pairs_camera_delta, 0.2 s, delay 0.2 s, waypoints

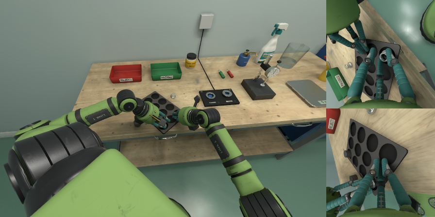R 61 35 687, -43 1 90, 90 3 43, 8. L 6 65 641, 59 41 70, -18 91 -38, 28. Camera 1467, 0 -65 -76

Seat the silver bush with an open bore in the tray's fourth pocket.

R: position x=+0 y=+5 z=+5 rotation rx=-1.2 ry=+0.0 rz=+0.2 grip=-3 | L: position x=+0 y=+0 z=+2 rotation rx=-0.1 ry=-0.4 rz=-0.5 grip=+14
